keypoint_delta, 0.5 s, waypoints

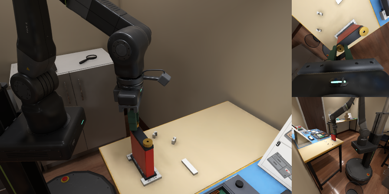R -47 363 477, 0 100 0, -13 0 -99, 24. Base. Camera 504, -2 51 86, 100 4 0

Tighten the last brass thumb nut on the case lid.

R501503499488500516509500485 B500500500
